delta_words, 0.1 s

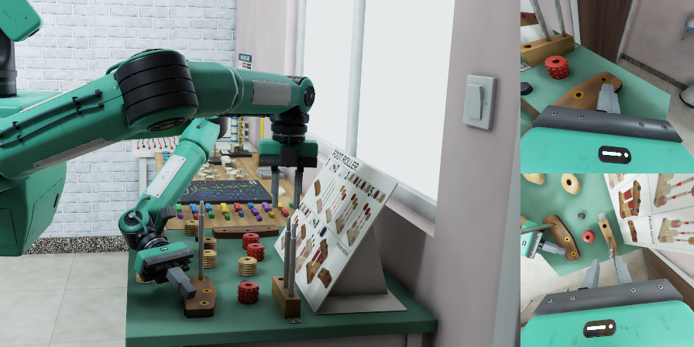R 59 306 1213, -1 100 -1, 100 1 -2, 30. L -127 492 1197, 61 39 -69, -75 1 -66, 0. Camera 523, 1 20 98, 100 -3 0

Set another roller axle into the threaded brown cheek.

R right 7 near 2 ccw 5 L down 7 away 1 tipaway 1 tipleft 1
